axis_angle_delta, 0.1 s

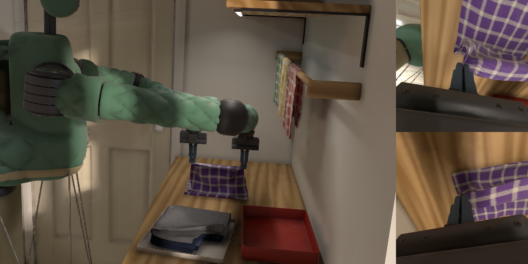R 811 164 940, -2 -7 -100, -97 26 0, 2. L 603 224 950, -2 -9 -100, 96 -27 0, 2. Base. Camera 251 -1641 1529, 19 95 -23, 98 -18 5

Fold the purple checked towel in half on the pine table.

right position: 0.5 1.8 -1.8; rotation: -0.99 0.15 -0.02 2.1; gripper: 0.0
left position: 0.5 2.0 -2.0; rotation: -0.95 0.30 0.02 3.1; gripper: 0.0
base: 0.0 0.0 0.0
